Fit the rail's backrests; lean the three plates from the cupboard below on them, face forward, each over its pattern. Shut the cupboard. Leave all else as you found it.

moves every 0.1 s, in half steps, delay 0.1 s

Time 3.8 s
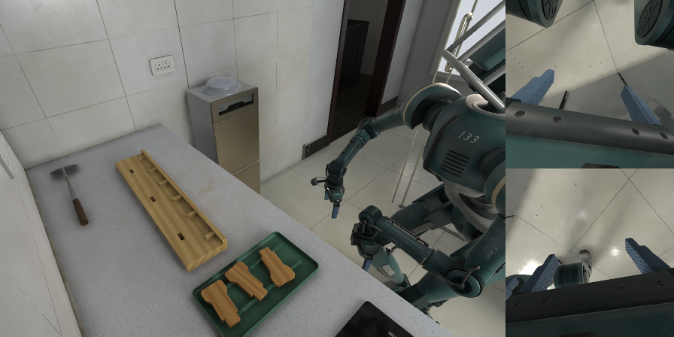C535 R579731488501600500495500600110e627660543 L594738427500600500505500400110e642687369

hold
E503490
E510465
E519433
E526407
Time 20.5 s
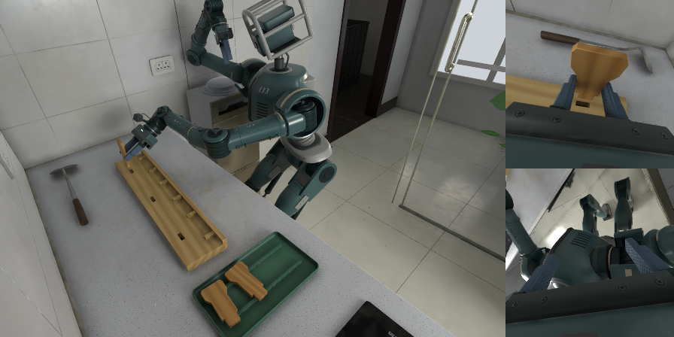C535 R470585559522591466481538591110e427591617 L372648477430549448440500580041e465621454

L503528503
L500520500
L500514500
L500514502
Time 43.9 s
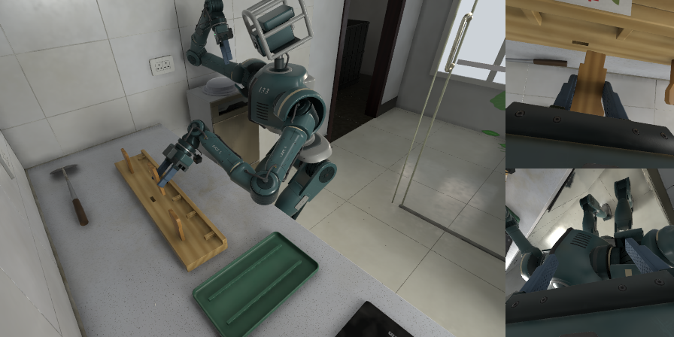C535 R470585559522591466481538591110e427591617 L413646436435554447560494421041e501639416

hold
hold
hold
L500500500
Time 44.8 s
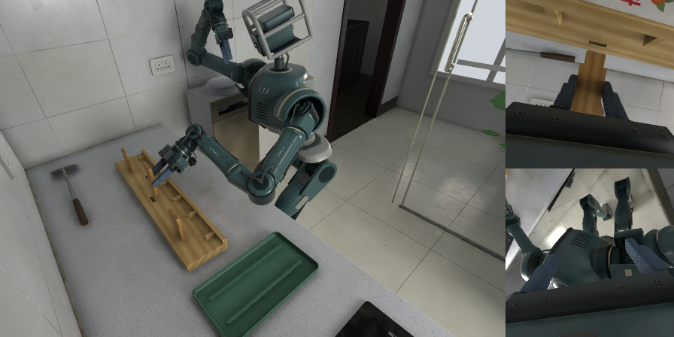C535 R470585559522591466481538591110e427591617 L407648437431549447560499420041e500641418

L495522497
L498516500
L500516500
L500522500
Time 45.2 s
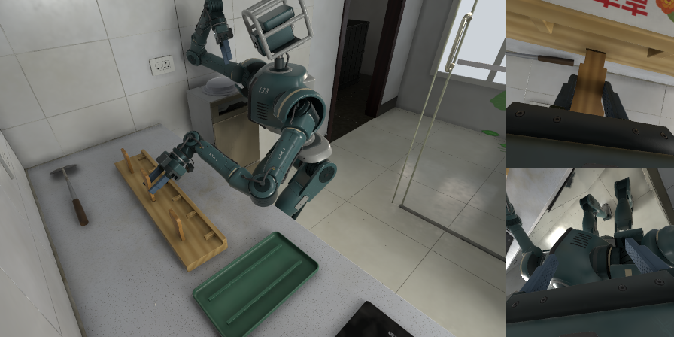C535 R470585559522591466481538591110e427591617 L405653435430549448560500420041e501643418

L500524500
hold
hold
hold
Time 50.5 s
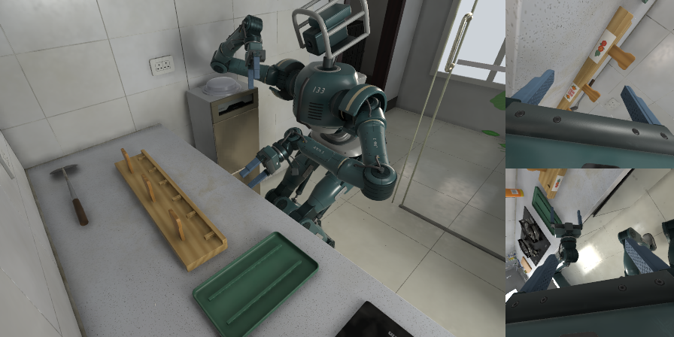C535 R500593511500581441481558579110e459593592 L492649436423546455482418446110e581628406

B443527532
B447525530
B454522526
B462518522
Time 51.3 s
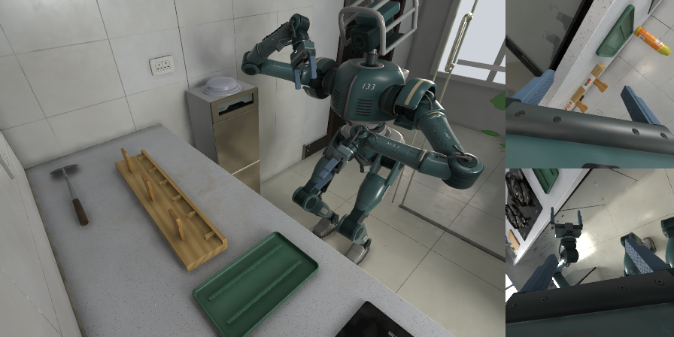C535 R544593507508581441470558576110e494593580 L547649432431546444490418444110e643628416

hold
hold
hold
hold
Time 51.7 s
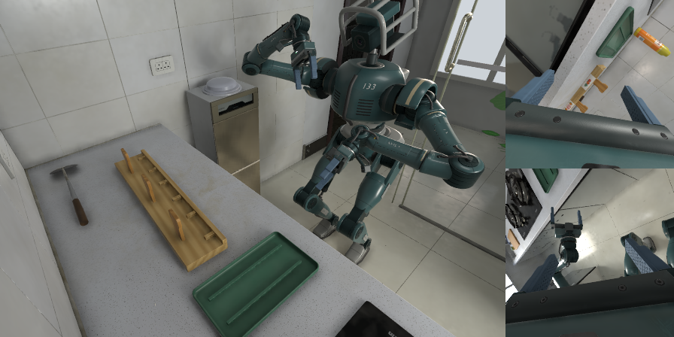C535 R544593507508581441470558576110e495593580 L547649432431546444490418444110e644628416

hold
E501505
E507526
E516557
E524583
E526590
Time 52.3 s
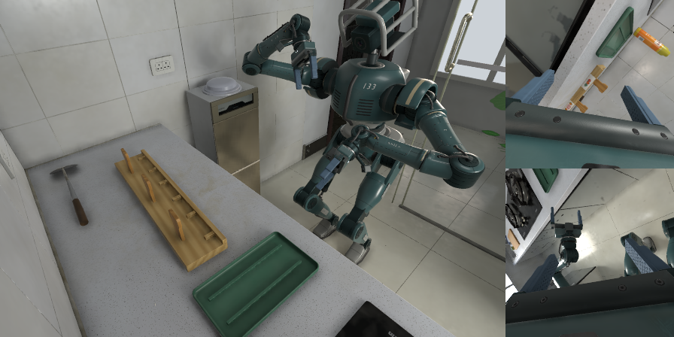C535 R544593507508581441470558576110e495593580 L547649432431546444490418444110e645628416

E522575
hold
hold
hold
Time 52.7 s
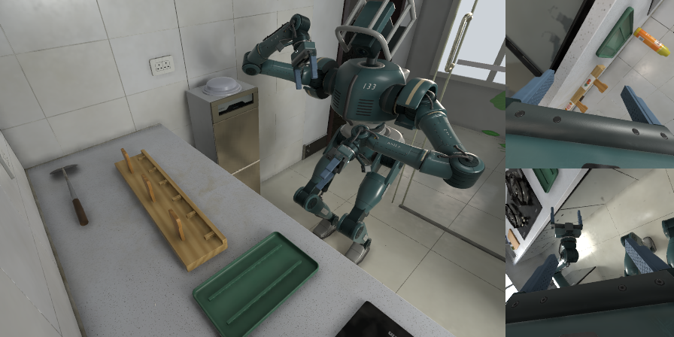C535 R544593507508581441470558576110e495593580 L547649432431546444490418444110e645628416

hold
hold
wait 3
R497500495498502499500
R487502484497506497500
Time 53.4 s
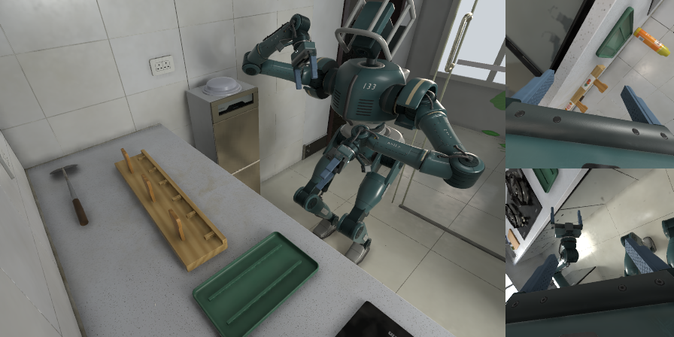C535 R544593507508581441470558576110e495593580 L547649432431546444490418444110e645628416

R479506472494512495500e496516492
R468510460492516494500e495524488
R459514450491520489500e494532485
R448520441489526488500e496534483
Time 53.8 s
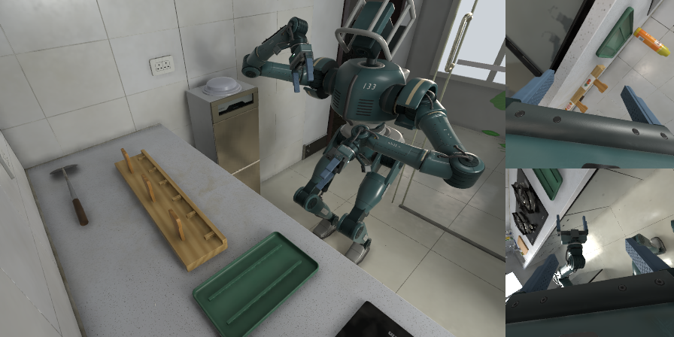C535 R540595502506578438478562575110e494596579 L547649432431546444490418444110e645628416

R439526433488530490500e494542482
R429534429485534490500e495552481
R420544427485536490500e497556482
R412556428484540491500e500564484
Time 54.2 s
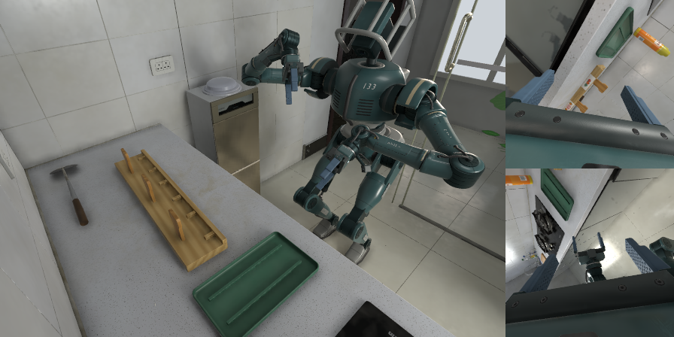C535 R527600488498572430500570572110e493606575 L547649432431546444490418444110e645628416

R410566432485542493500e502570486
R408578438485542496500e506572487
R410584445486540498500e510572488
R414594456486540501500e515576492
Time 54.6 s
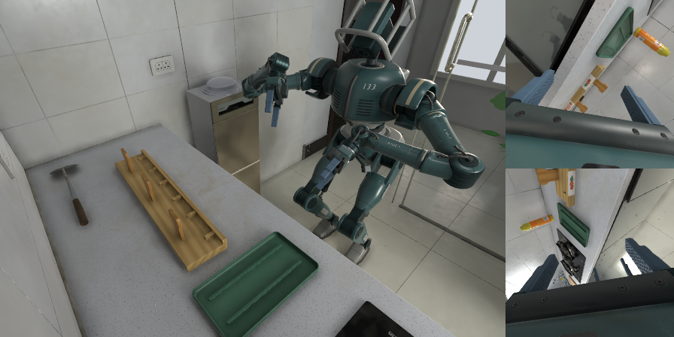C535 R507614473480565426524576560110e494620571 L547649432431546444490418444110e645628416

R422600466487538502500e519576493
R431600476489534507500e523574498
R440602484491530508500e526574501
R451600490492528509500e527568502
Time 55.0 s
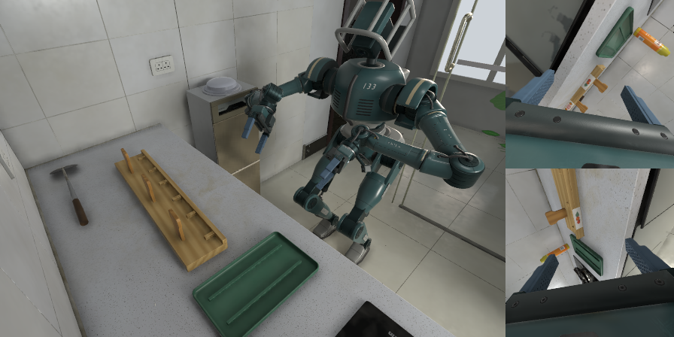C535 R491635465459558429537581545110e498636570 L547649432431546444490418444110e645628416

R463592498494522510500e527560505
R475584502495518512500e529556509
R485578506495514512500e529552509
R492568506497512510500
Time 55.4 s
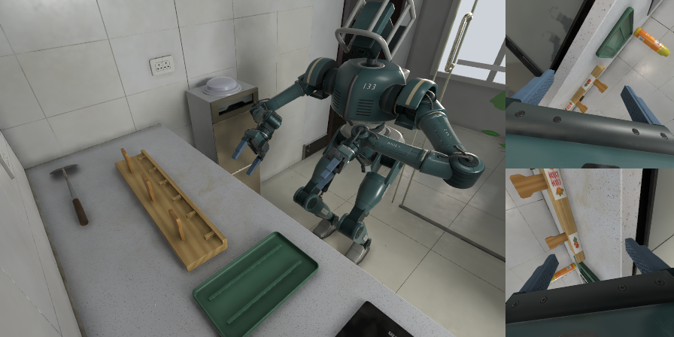C535 R482656464443551435538586534110e504649571 L547649432431546444490418444110e645628416

R496556505499508510500
R499544504498506509500
R500534506499504507500
R502522504
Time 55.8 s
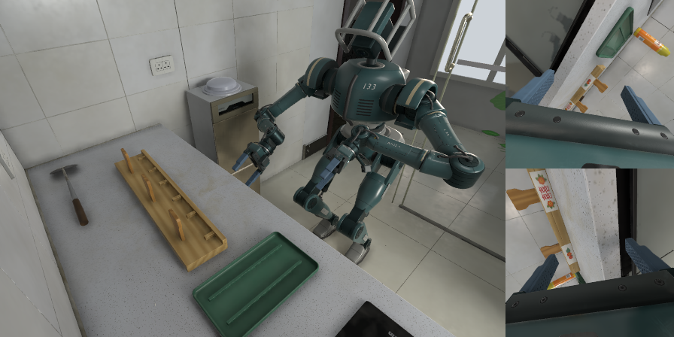C535 R481669465436545438533589530110e509657573 L547649432431546444490418444110e645628416

R502512501
hold
hold
L478516492497504495500
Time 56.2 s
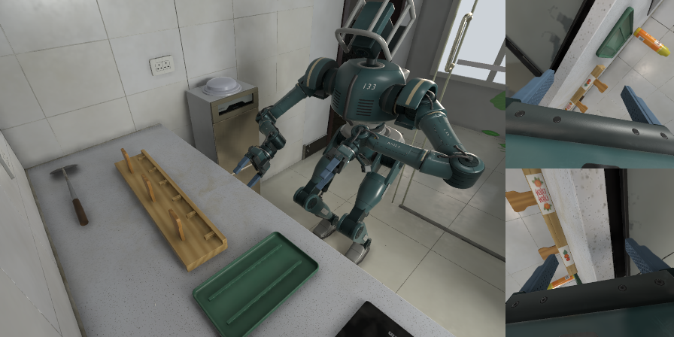C535 R481672466434544439532590530110e510659573 L547649432431546444490418444110e645628416

L453532484491508489500
L428548476484512484500
L414560472479514482500
L405566467476514482500e430514514
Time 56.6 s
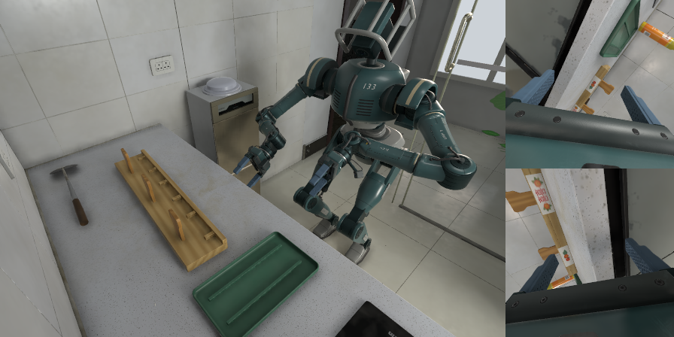C535 R481672466434544439532590530110e510659573 L538656429431547445482415450110e638630417

L408564470476512485500e425514521
L424550475479508490500e438514521
L445540485485506493500e453512518
L471520491493502496500
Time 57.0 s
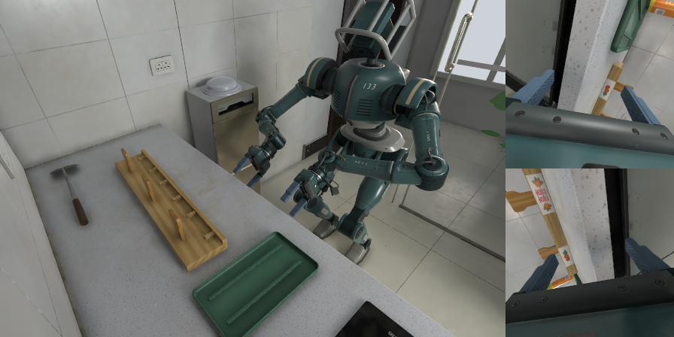C535 R481672466434544439532590530110e510659573 L519669423432545442468411468110e624633421

L491506498
hold
hold
R488502490 L488504487
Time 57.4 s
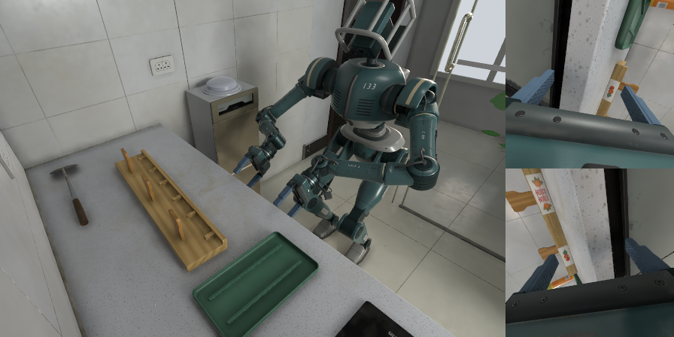C535 R481672466435544439532590530110e510659573 L515672422432544442467410471110e620634422

R476504479499500502500 L472508477
R474506475 L469508474
R478506479 L476508479
R486506486500498500500 L484508484
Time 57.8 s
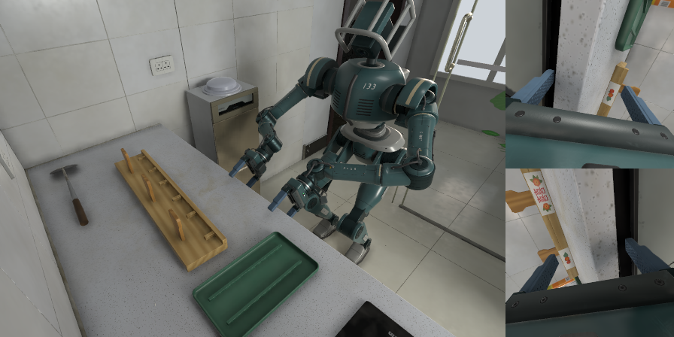C535 R477673462434544439532590530110e510659570 L510673417432544441467410471110e618634423

R489510491 L488510490
R494514495 L494512495
R501514498 L499516502500502500500
R517512511500492500500 L509512511499508502500
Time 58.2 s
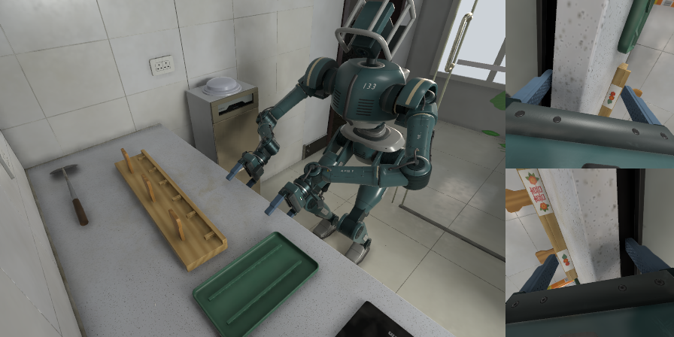C535 R475674460435543438531590530110e510659569 L508675416432544442467410471109e616635424

R532512524503482497500 L522512524500514500500
R544514537509476492500e481484557 L536514535504520493500
R549516544517470489500e474468562 L545516540509524486500e545480478
R555518556524462484500e470454569 L550516543510530482500e553468474
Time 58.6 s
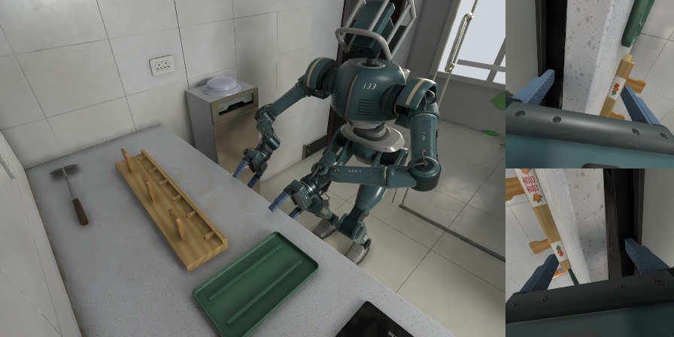C535 R482675466445547431529588537109e508657576 L513675421426546450462411475109e621635422

R560520566527458483500e472446573 L561518546511536478500e559460474
R551518564525462489500e480450564 L568518547509538476500
R540516552519470493500e487460549 L569516542508536478500
R522512529511484496500 L560514535505532481500
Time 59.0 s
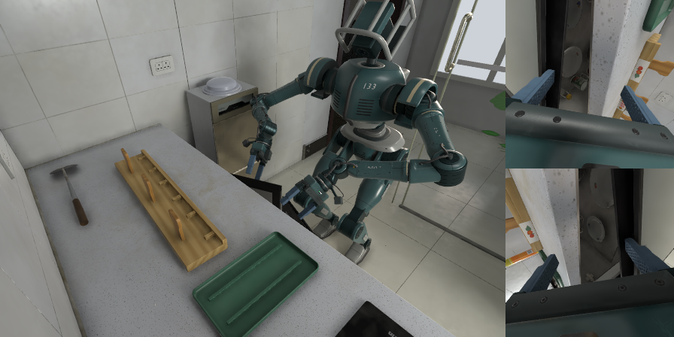C535 R493677479471564429525577559110e503647591 L526677430424560474443420481109e634626417

R509510511504494498500 L548512527504526485500
R503508500501498498500 L527510518
L509508508
L500508503501502498500
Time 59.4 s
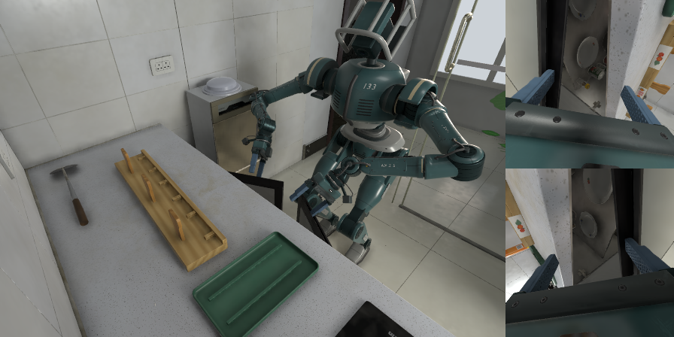C535 R495677481475567430522575563110e502644594 L534678434427566486435425488109e642620415

hold
hold
R503490505508500496500 L506490505504500493500
R505474507516500493500 L510474506504500485500
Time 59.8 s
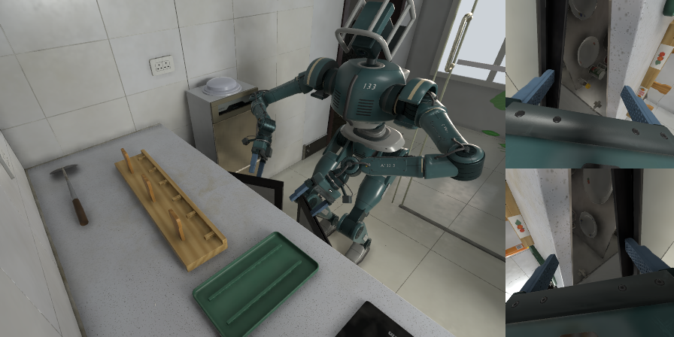C535 R495677481475567430523574563110e502644594 L535678434428568486434426488109e642620415

R499458492514500496500 L496460502503502487500
R492464472510500498500 L474464497503502490500
R485480456 L457478492
R482498450 L450494492
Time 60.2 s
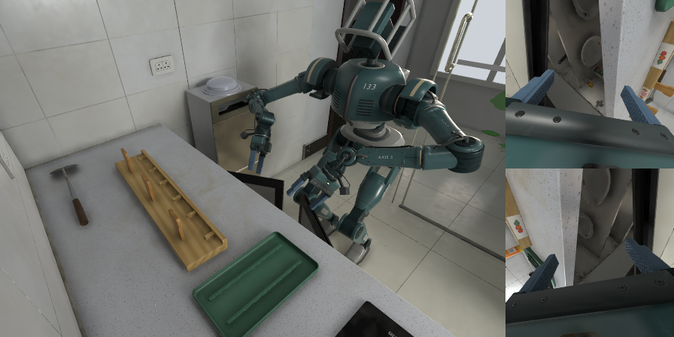C535 R494670478477574437525567570110e499640588 L532671434434574488427433487110e638613415

R484520457 L455512491
R490536471 L464528493
R500542497500502500500 L484542497498498499500
R509540523501504498500e505510522 L507546501
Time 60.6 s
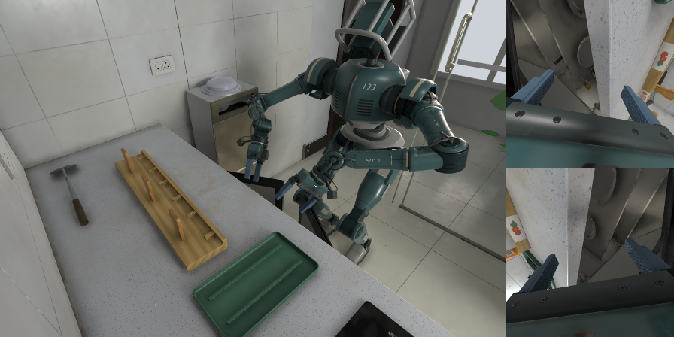C535 R491675470477574437525567570110e499642579 L523674433434574488427433486110e629614416

R520530556504508498500e504502548 L543534508500494497500e525512495
R530518583507510498500e504496566 L576518515502490494500e549502492
R531516600510512495500 L595512517502488491500e566500490
R523512603508514496500 L599512513502488491500e570504494
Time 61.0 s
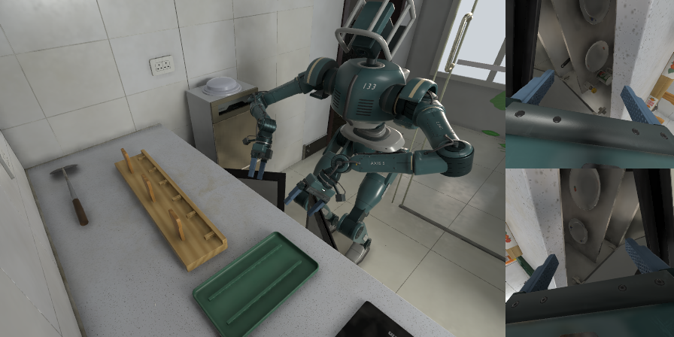C535 R496680484475577441530564571110e500643588 L534680435437576485426436482109e634617415

R513504602508514496500 L598508504502486491500e574500497
R506504605507514495500 L598506496504486493500e578494500
R496506604507514495500 L597504487504488493500
R489506600508514496500 L595504481502488494500
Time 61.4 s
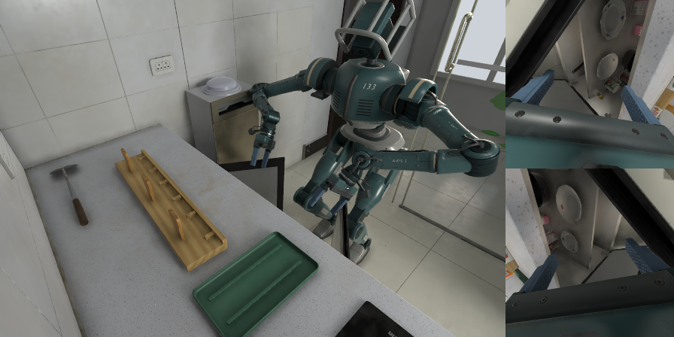C535 R499681505472580448539559570110e503638606 L556682435443580481424440474110e650616415

R503500500500500500500 L474498506499504502500
hold
hold
hold
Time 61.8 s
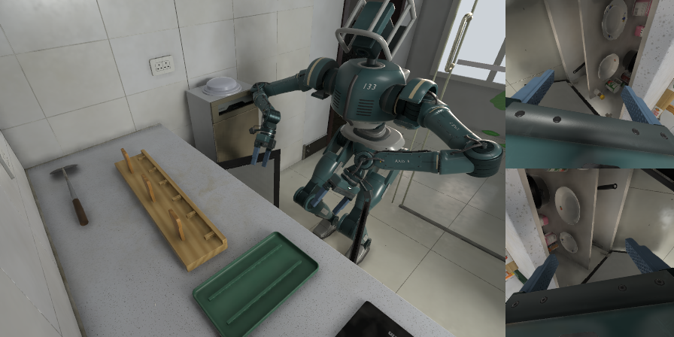C535 R499681505471581448539559570110e504637608 L555682435443580481424440474110e652617415

hold
hold
hold
L499500502
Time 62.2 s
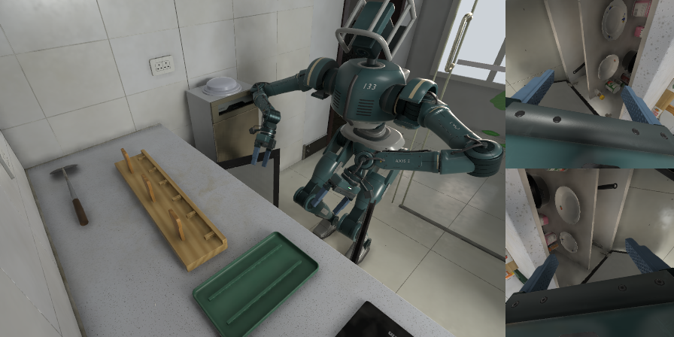C535 R499681505471581448539559570110e503637608 L555682435443580481424440474110e652617415

hold
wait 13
R500500497
R502498494498498499500
R506494487499494502500e505520491
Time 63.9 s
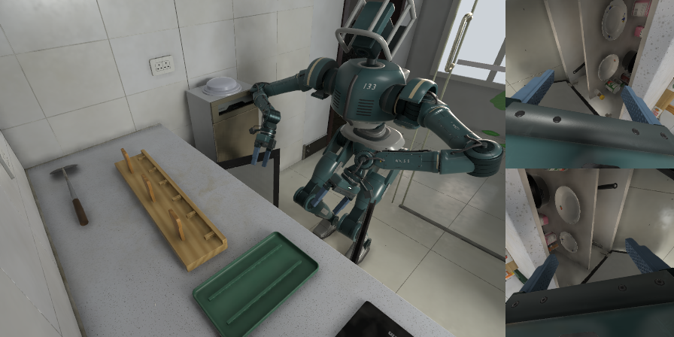C535 R499681505471581448539559570110e503637607 L555682435443580481424440474110e652617415

R511490478498492506500e509538484
R513490475498492506500e515550479
R513486475496492505500e522560477
R508488481e531568476
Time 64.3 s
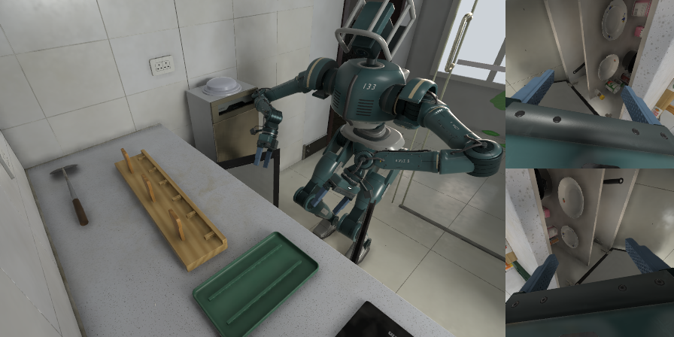C535 R502678499472578444532562571110e507648603 L555682435443580481424440474110e652617415

R503492490497498503500e541572479
R496496499499502502500e550572482
R491504511501506498500e554568485
R488510521503508497500e555560491
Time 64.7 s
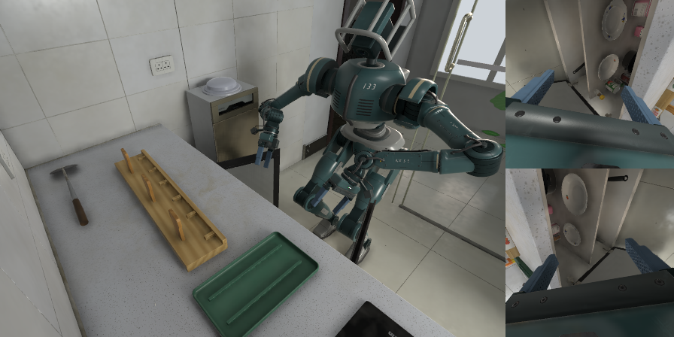C535 R501677498472578444532563571110e514659600 L555681435443580481424440474110e652617415

R488516527504508495500e554552495
R491516526504508495500e545540496
R492514522503506497500e533526499
R495508512501504498500e516514500
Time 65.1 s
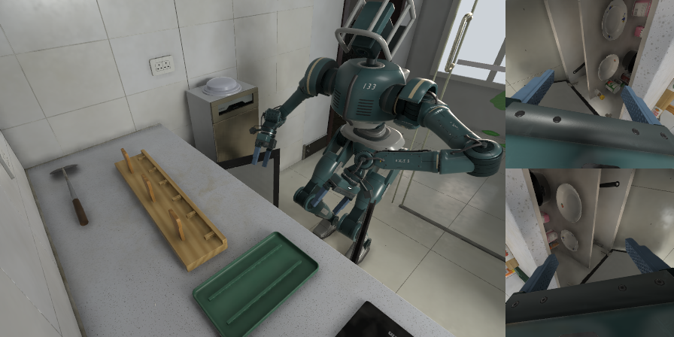C535 R499680504471580447538560570110e525670598 L555682435443580481424440474110e652617415

Re507504498
hold
hold
R500500500
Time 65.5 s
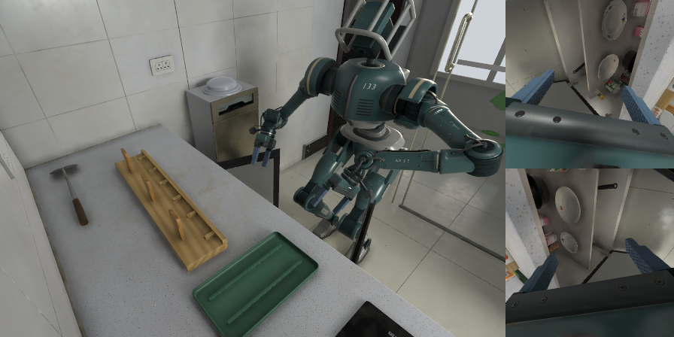C535 R499681505471580448539559570110e527672598 L555681435443580481424440474110e652617415

R499500507 L506500500500498500500
R495500525503502500500 L524500494501496498500
R492502543504504498500 L542502488501494496500
R492502553505506497500 L553502484501494496500
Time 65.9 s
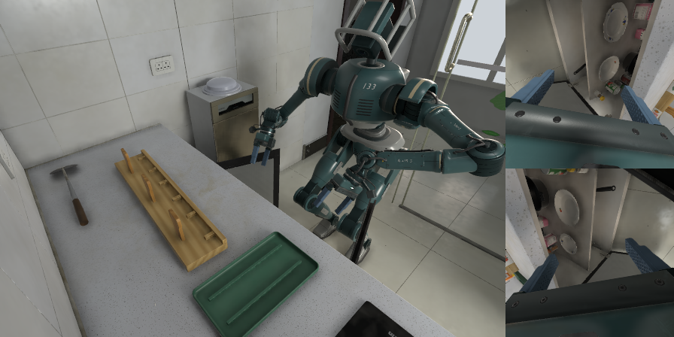C535 R498681509471581449540558570110e527672600 L558682434444581480424441472110e654617415

R488502558505508497500 L554502485501494496500
R483502564505508497500 L555502484501492496500
R479504569505508497500 L556502480501492496500
R474504575507510498500 L563502472503492497500
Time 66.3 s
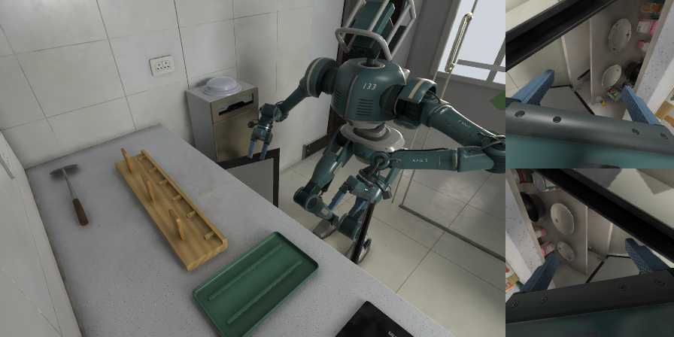C535 R495682521470584454546555570110e529668611 L570682431448583478424444468110e665616417

R472504573505510497500 L567502467504492495500
R466504571505510497500 L570506460502490494500
R462504570505510497500 L566504456502490494500
R459504567505508497500 L563504453502492494500
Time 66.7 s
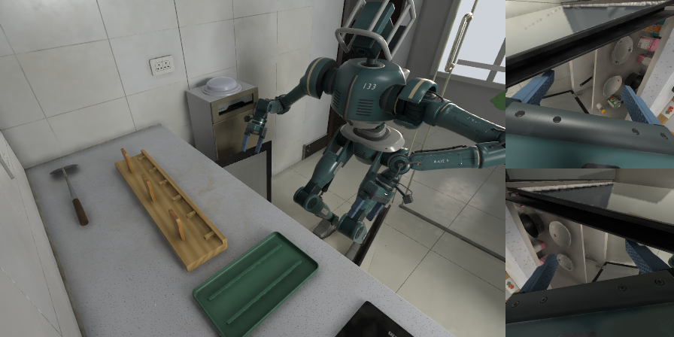C535 R488682537469586459552551568110e533663623 L585683423452585476425447462110e681614423

R457502563505508497500 L559502448502492494500
R458502556505508497500 L558502444502492494500
R465502544503508497500 L555502444502490494500
R483502523501504498500 L545502449501492496500
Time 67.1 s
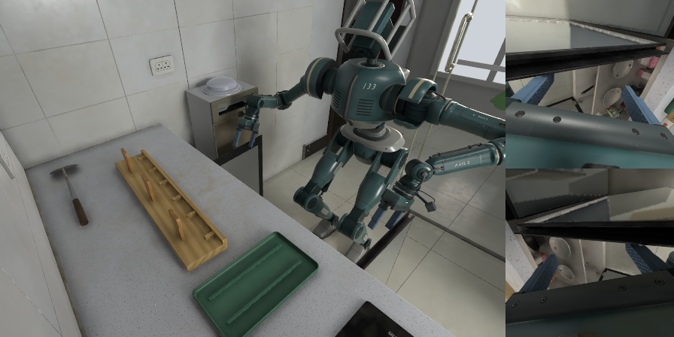C535 R480683550469588464557548567110e536659629 L598683412457587475425451456110e692613430

L535502459503494497500
R500500500 L519500477
hold
hold
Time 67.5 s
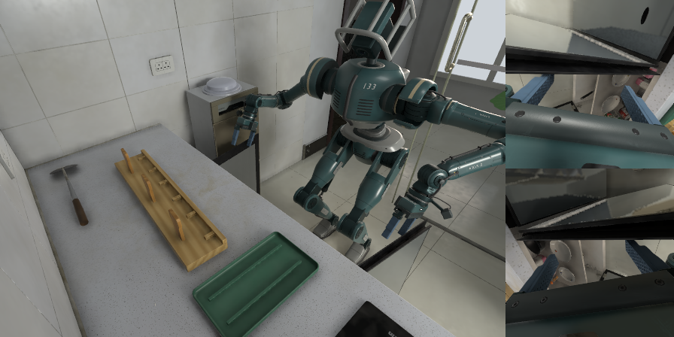C535 R478683552469588464558547566110e536658630 L604683405460588475426453452110e696612433

hold
hold
R509484489 L493486512
R521470478 L485470524
R526466472500502500500e475490492 L480454530498500499500
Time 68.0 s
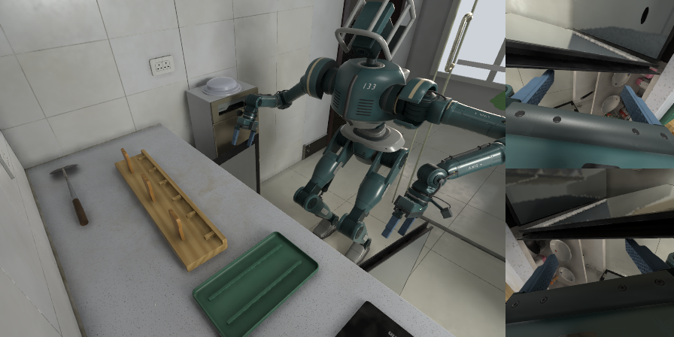C535 R479682551469588465558547566110e536658629 L603682406460588475426453452110e696612433

R524480468498502499460 L477450533500498494500
R517528467493504499460 L469470537502494479500
R510582467490506499460e521522491 L464496540502490463500e400494432
R505608470492506501460e546546486 L472508542500490456500
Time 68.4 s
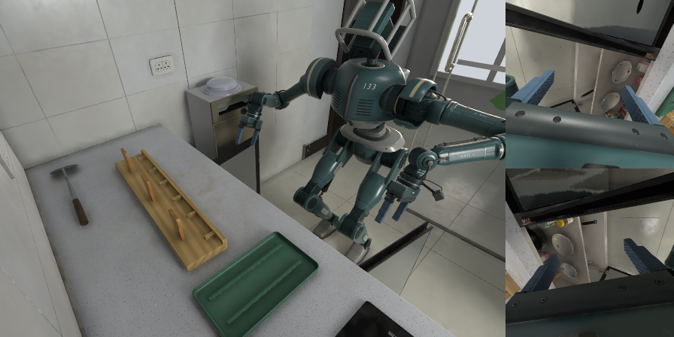C535 R484682544468587463560549563097e535660627 L597674414471592474423461450110e684612425

R503610471490506502460e556554477 L493504546499488455500
R505610473492504504460 L523500553499488455500
R503614474492504506460 L547492556499488457500
R502608476494502508463 L552488547499490467500
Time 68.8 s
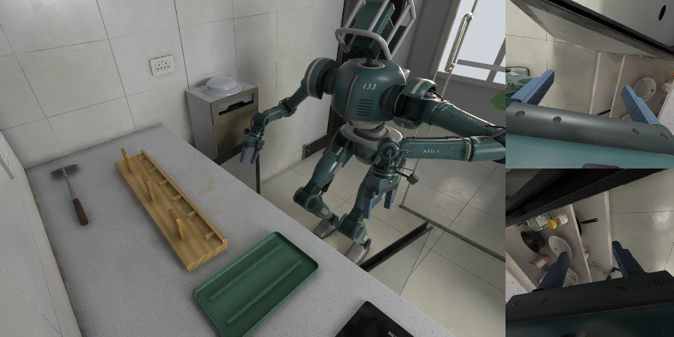C535 R485703538466585459562553558066e543668623 L597674423501596472419484444110e668609418

R502604479495500509500 L547490534498494477500
R501586483495500509500 L527496518500498487500
R502562488 L510500506
R501532496497500503500
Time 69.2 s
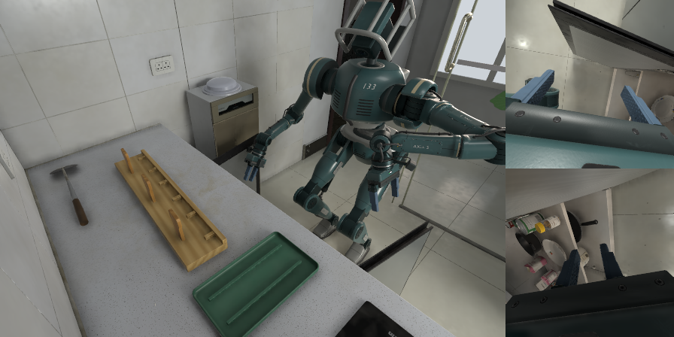C535 R485725533461581456559559555030e552676617 L606672430519594471420498440110e664609417

hold
L500500500
hold
R500500500 B501500501
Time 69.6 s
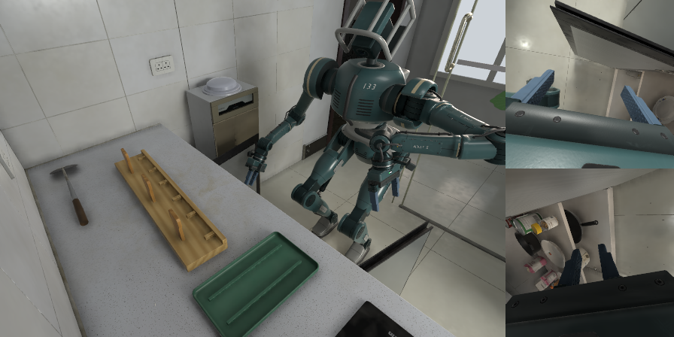C535 R485729533459580455558561555029e554677616 L606672430520594472420499440110e664609417

B508502506
B521506516
B535511527
B546514535
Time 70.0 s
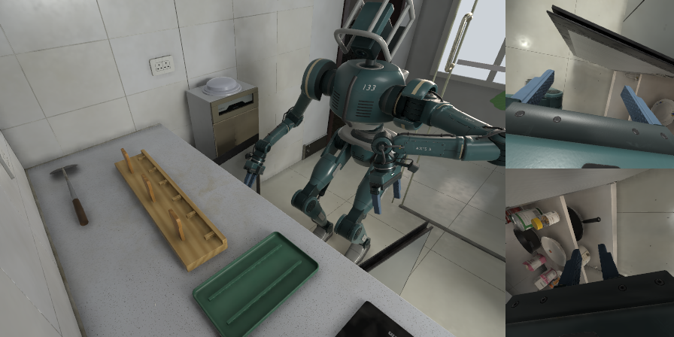C535 R483729524461579453556561556029e550677611 L606672425520594472422498437110e664609414

B552516539
B554517541
B552516539
B545513534
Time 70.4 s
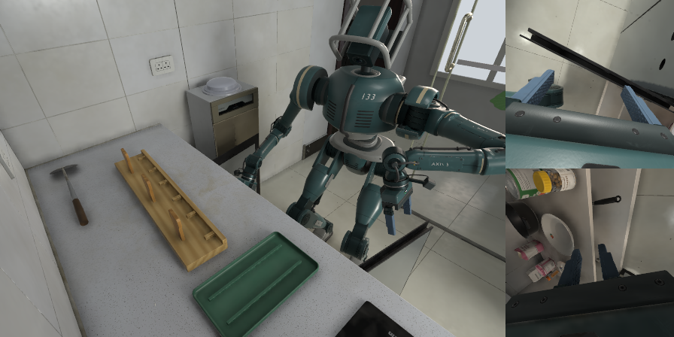C535 R474729487467580449549560563029e531677584 L608672404523594475430499429110e667609401

B533510525
B519506515
hold
hold
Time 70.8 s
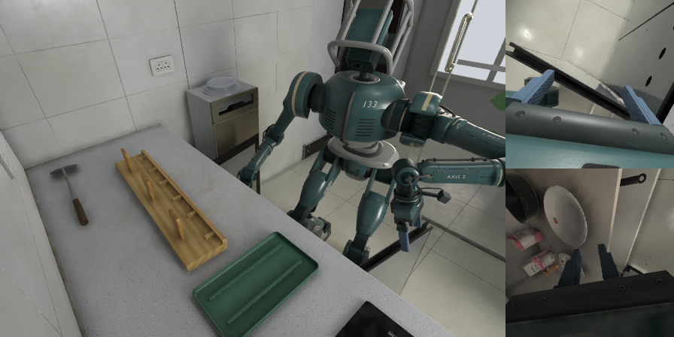C535 R471729466470580448545560566029e520677563 L611672392525594477435499424110e670609392

hold
hold
hold
hold
R487522487498500504500
